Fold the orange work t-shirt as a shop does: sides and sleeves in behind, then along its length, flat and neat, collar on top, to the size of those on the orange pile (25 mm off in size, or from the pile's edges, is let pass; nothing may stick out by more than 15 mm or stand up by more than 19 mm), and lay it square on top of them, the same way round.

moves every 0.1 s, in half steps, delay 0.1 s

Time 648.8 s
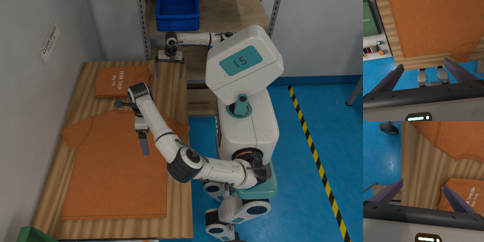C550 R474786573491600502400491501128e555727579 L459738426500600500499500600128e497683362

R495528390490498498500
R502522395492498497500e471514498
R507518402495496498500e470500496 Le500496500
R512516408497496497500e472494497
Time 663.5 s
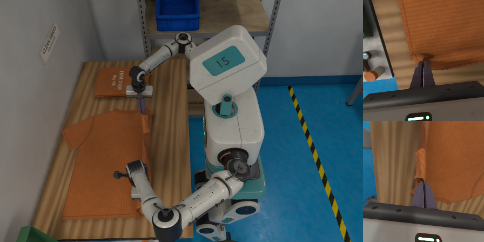C550 R440789510496600500400496500005e496717562 L447810394497600500498500600004e483719332

R454506497500498496500 L478498499501502488500
R448512498500500496500 L475502498500502485500
R442520498500500496500 L472506497501500482500
R438528500500500496500 L472510497500498480500
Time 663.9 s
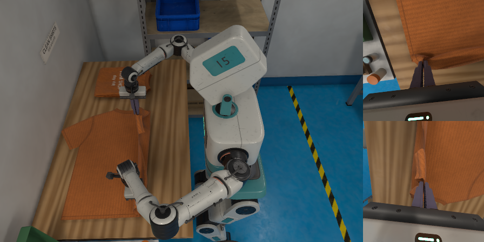C550 R431790510499600500400499499005e490717557 L443809394506600500499500600004e480720335

R439534497501500497500 L471512500500500480500
R442540498501500497500 L474514501500500480500
R446546498501500497500 L475518498500500480500
R451550499501500497500 L475520498500500480500
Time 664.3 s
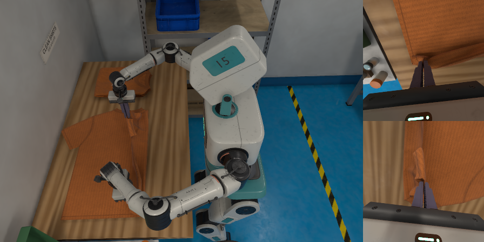C550 R418798510503600500400503499005e480721547 L437812394522598500499500600004e474725344

R456552501500500496500 L478522499501500482500
R462554500 L480524500501500484500
R471552498499500498500 L484524499500500485500
R478550499501500497500 L488522497500500485500
